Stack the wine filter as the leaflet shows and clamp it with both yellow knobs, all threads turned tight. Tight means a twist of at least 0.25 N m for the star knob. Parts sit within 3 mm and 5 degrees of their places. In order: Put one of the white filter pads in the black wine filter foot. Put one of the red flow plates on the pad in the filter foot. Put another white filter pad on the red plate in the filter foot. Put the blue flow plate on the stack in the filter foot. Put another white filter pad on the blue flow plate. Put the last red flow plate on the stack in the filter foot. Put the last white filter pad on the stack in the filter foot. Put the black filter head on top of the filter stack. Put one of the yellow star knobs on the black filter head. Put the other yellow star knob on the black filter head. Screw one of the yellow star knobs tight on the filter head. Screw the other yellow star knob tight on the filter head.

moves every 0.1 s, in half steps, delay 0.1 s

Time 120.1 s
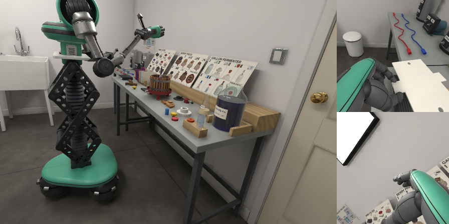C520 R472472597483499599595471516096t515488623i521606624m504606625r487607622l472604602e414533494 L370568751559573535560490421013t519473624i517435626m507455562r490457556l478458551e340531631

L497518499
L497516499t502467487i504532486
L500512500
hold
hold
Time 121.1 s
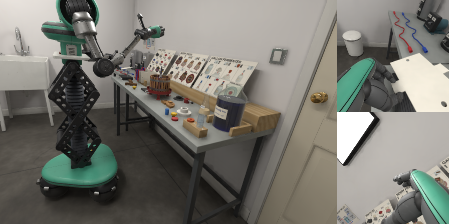C520 R471472597483499599595471516096t515488623i521606624m504606625r487607622l472604602e414533494 L370571751559573535560490421013t519474624i515435625m507455562r490457556l478458551e340531631

L499472498
L497468499
L494468495e489502499
L486470488501502502500t500467487
L473474481503506501500
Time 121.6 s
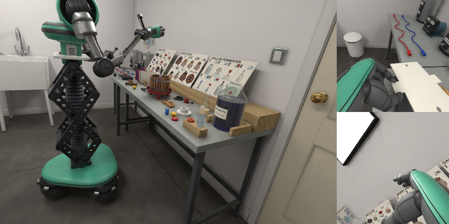C520 R472472597483499599595471516096t515488623i521606624m504606625r487607622l472604602e414533494 L368562749558573535560491420013t517473624i515435626m507455562r490457556l478458551e338531629

L460480473505508503500
L450484465506510505500
L444488461506510505500
L444488461506510505500
L446488462506510505500
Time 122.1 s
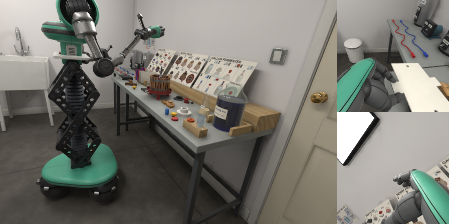C520 R471472597483499599595471516096t515488623i521606624m504606625r487607622l472604602e414533494 L354559739558574534553497415013t516473624i515435626m507455562r490457556l478458551e326535620

L452488467506510505500
L463492474503508503500
L476494482501506502500
L489498491
hold
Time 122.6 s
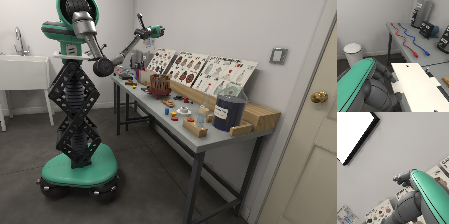C520 R471472597483499599595471516096t515488623i521606624m504606625r487607622l472604602e414533494 L346557734558575532549500413013t516473624i515435626m507455562r490457556l478458551e317536614

Lt502468487i506533485
hold
L503500503502500499500
L514506512
L528514523504500499500
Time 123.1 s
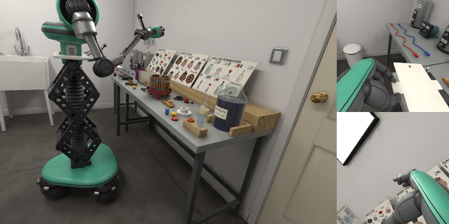C520 R471472597483499599595471516096t515488623i521606624m504606625r487607622l472604602e414533494 L348558735559574533549500413013t513473624i516435626m507455562r490457556l478458551e318536615

L545522536506500498500
L557526547508500498500
L562522546
L562516539t507468488
L556512533
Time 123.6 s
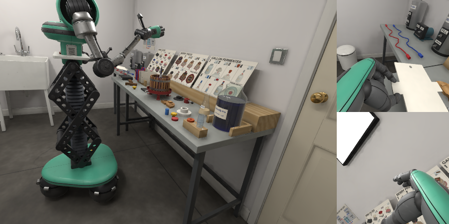C520 R471472597483499599595471516096t515488623i521606624m504606625r487607622l472604602e414533494 L362564746560572535548503412012t510472623i517435626m507455562r490457556l478458551e329534624

L548514527
L533514519t511468488
L521514512502498499500t514468488
L510516505t507474489i503525487
L503514501t505480491i503517491
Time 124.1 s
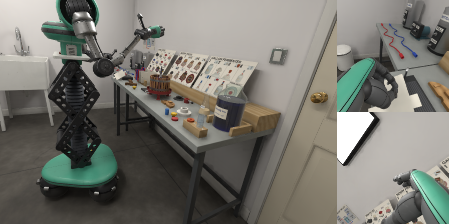C520 R472472597483499599595471516096t515488623i521606624m504606625r487607622l472604602e414533494 L371568751560572536548503412000t513459620i518452620m507455562r490457556l478458551e335532629

L497514499t502509504i497488505m500501512r500503510l501503508
L497516499t503504504i498491505
L497516499t503502504i499494504l501502507
Lt501497501i500501501
Lt500495500i500505500
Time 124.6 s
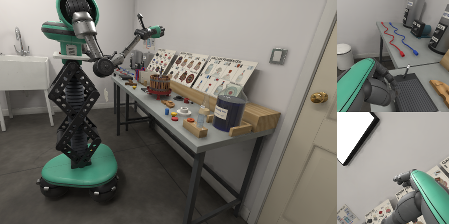C520 R471472597483499599595471516096t515488623i521606624m504606625r487607622l472604602e414533494 L370571751560572536548504413000t515462625i516444626m507456574r490460566l479461560e335532629

Lt500495500i500505500
Lt501491497i502509497m500500499l500500499
Lt502478491i504522490m500500497r500500497l500500498
Rm500498500 Lt505467483i507532482l501500497
Ri498500500m500481499r500489501l500498501 Lt504468483i506532482m500500497r500500497
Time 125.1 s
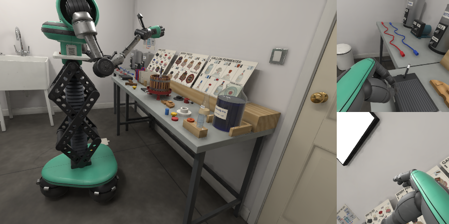C520 R471472597483499599595471516096t515488623i521606624m504606625r487607622l472604602e414533494 L370571751560572536548504413000t514457624i517449625m507456572r490460564l479461558e335532629

Ri496500500m500456485r500458494l502476507 Li506530482m500500497r500500497l501499497
Ri495500500m502445462r502437467l506446496 Lt506471483m500500497
Rm502460457r503451448l507440468 Li507529482m500500497r500500497l500500498
Ri498500500m502484470l505463455 Lt507473483i507528483m500500497r500499497l500500498
Rm501496488l501490466 Lt507474484i507527483m500500497l500499498
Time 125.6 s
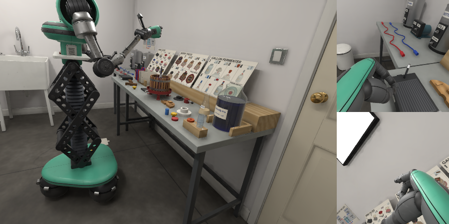C520 R471472597483499599595471516071t515488623i516604624m506544581r490540574l479538576e414533494 L370571751560572536548504413000t510455622i517450625m507456567r490460559l479461554e335532629

Rm500499494l500500486 Lt507475484i508526484m500500497r500499498l500499498
Ri500499500m500500495r500500495l500501494 Li508525484m500500497r500500498
R501498497497500499500t500506501i500494501 L499492498t506482489i507519489m500500499r500500499
R505494494495502497500t500511501i500489501 L496480495500502500500t505507500i502494501m500499503r500500503l501501502
R507492489491502497500t500512501i500486501 L495462485501506504500t500537506i498460509m500502506r500501504l501501506
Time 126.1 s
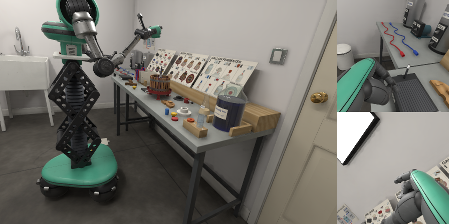C520 R472472597484501599594471516062t515494624i515598625m506544574r490540566l479539560e415533494 L370569750560572536548504412000t509449617i519460619m507456565r490459558l479460553e335532628

R508492485486502496500t500513500i500486500 L495446476502510506500t498543506i498456509m500501508r500501507l500501506
R509494481481502493500t500512500i500487500 L496430466502516508500t504534504i499465505m500500507
R512496477479504492500t500513500i500494500 L501416456504522511500t504514501i500488500r500499503l500500502
R516498472476504491500t500506500i500495500 L509408443505530515500t505502500i500498499r500500502
R520502469471504488500t500504500 L521408431504534520500i499502499r500500501
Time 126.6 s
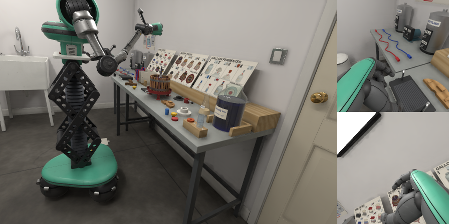C520 R475472591487519597593468518036t515512624i516582625m506544574r490540566l479539560e422528489 L369550740558576528533510406039t513490623i517416627m507456574r490460565l478461559e325534623

R519506467467506487500t500502500i500496500 L533416423504538520500t501498500r500500501
R519514467465506488500t500511499i500488499m500500498r500500498l500500498 L543424416504540520500t501498501i499502499
R521518466465506488500t500501500i500499500m500499500r500501500l501500500 L553434413505540522500
R522522468464506486500i500503500m500500501 L558444411505540522500e466488511
R520526471464506486500r500500501l500500501 L566454408505540522500t500499500i499501500
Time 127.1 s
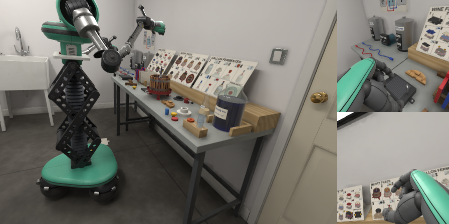C520 R481477582496549587590464524029t515516624i515577625m506543574r490541566l479539560e430520479 L381531717549586514497518402035t514488624i516419626m507456574r490460566l479461559e314532623

R518530471462506487500 L572460409505540522500
R516532472464506486500 L577468411503540522500t500499500
R517534474464506486500 L582476412503540522500t501499501i500501500
R516536478464506486500 L586482413505540522500
R514536479463506488500 L589488416504540520500
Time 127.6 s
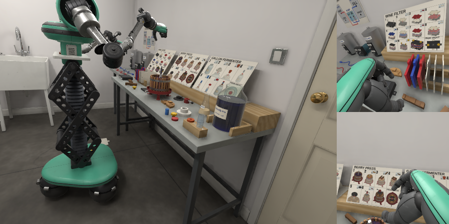C520 R486487574509575566587461532032t515514624i515579625m506544574r490540566l479539560e434513472 L401524693533594503459517411033t515486625i515420626m507456574r490460566l479461559e314529631

R512540479463506488500 L593498421504538520500
R513540481464506486500 L597506426505538522500
R512542484467506487500 L599514434505538522500
R510542486467506487500 L603522439504538520500
R509540487469504489500 L602532450503536518500
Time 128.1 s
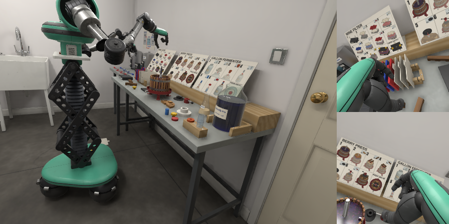C520 R490499568522590538584463539032t515514624i515579625m506544574r490540566l479539560e437508470 L426527673514599499428509431033t515486625i515421626m507456574r490460566l479461559e329524642

R507536489474504491500 L601538460503534516500
R506530492479504492500 L590540472504528513500
R505526494481502493500 L574538481503522510500
R503522495486502494500 L556530491502516506500
R501518497491502497500 L539522496501510504500
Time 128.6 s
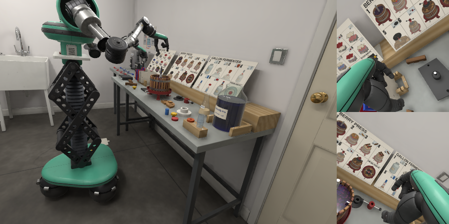C520 R492507564529594519583465544032t515514624i515579625m506544574r490540566l479539560e438507470 L447537666501600500413500451033t515486625i515421626m507456574r490460566l479461559e347521643

R499512498493502498500 L523514499
L508506500500502500500
hold
hold
hold
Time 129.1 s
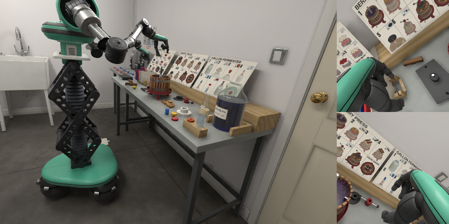C520 R492509564530594516583466544032t515514624i515579625m506544574r490540566l479539560e438507471 L449539666500600500412500453033t515486625i515421626m507456574r490460566l479461559e350520643

B502503504
B508512515
B515523530
B521534544
B526543555
B530549563
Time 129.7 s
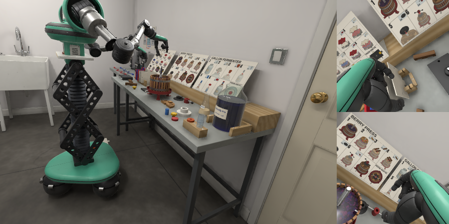C520 R490509597528594520577466554032t515514624i515579625m506544574r490540566l479539560e447507498 L434538693500600500419500442033t515486625i515421626m507456574r490460566l479461559e338520658

B531552567
B531553568
B530550564
B527545557
B522537547
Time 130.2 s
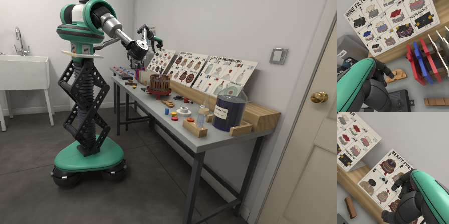C520 R475509655523594525563466570032t515514624i515579625m506544574r490540566l479539560e456507553 L400539736500600500433500426033t515486625i515421626m507456574r490460566l479461559e311520682

R500498494 B517526534
B510514519
hold
hold
hold
